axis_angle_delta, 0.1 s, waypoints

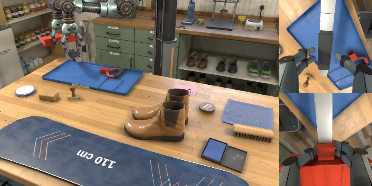R 655 -104 1045, 2 -3 -100, 100 1 2, 31, tips 0 -24 144, 12 24 146, -12 24 146. L 652 127 1068, 2 1 -100, -100 -1 -2, 48, tips 0 33 145, 12 -32 146, -12 -32 147. Base. Camera 1012 1444 1550, -45 -73 -51, -85 53 0

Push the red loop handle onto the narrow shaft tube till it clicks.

right position: 0.0 0.0 0.2; rotation: -1.00 -0.06 0.06 0.3; gripper: 1.7; thumb: 0.0 3.5 -1.8; index: 0.0 -3.0 -1.3; middle: 0.0 -2.7 -1.0
left position: -3.0 1.9 0.5; rotation: -0.10 0.04 0.99 9.6; gripper: 4.9; thumb: 0.0 0.0 0.0; index: 0.0 -0.1 0.0; middle: 0.0 -0.1 0.0
base: 0.0 0.0 0.0
